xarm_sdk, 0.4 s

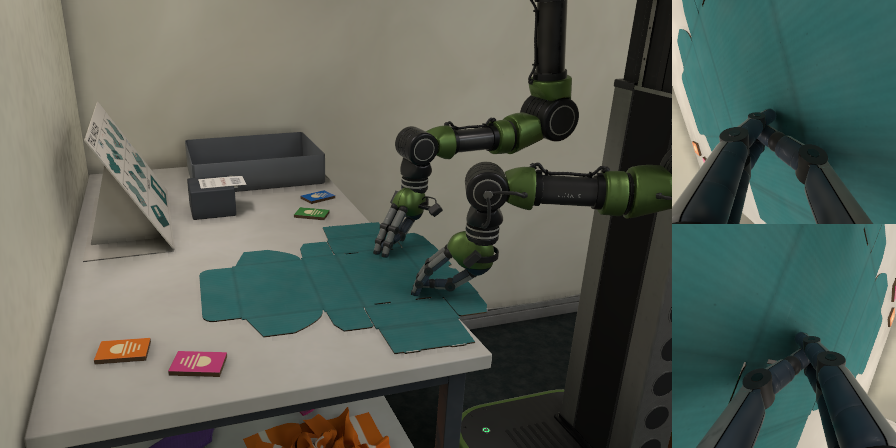R 435 -156 809, 54 34 -77, 66 41 64, 0, tips 0 22 139, 12 21 157, -12 21 157. L 430 48 809, 56 -31 -77, -68 36 -64, 0, tips 0 -21 138, 12 -18 155, -12 -18 155. Base. Camera 897 1011 1375, -26 -89 -38, -96 28 0
right.set_servo_cartesian([434.7, -155.7, 808.6, 140.6, -0.1, 121.9])
right.set_gripper_position(0)
right.move_thumb(0.0, 21.6, 138.9)
right.move_index(11.5, 21.1, 156.6)
right.move_middle(-11.5, 21.1, 156.6)
left.set_servo_cartesian([430.5, 48.3, 809.4, -140.3, -0.2, -118.4])
left.set_gripper_position(0)
left.move_thumb(0.0, -21.0, 138.0)
left.move_index(11.5, -17.6, 154.9)
left.move_middle(-11.5, -18.1, 155.5)
base.move(0.0, 0.0, 0.0)

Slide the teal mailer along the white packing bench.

right.set_servo_cartesian([449.0, -155.2, 819.4, 141.6, -0.2, 119.4])
right.move_thumb(0.0, 33.0, 128.6)
right.move_index(11.5, 2.5, 153.5)
right.move_middle(-11.5, 2.5, 153.5)
left.set_servo_cartesian([449.5, 52.5, 818.8, -141.9, 0.1, -120.4])
left.move_thumb(0.0, -33.0, 129.0)
left.move_index(11.5, -2.1, 152.6)
left.move_middle(-11.5, 5.0, 148.5)
base.move(-0.1, 0.0, 0.0)
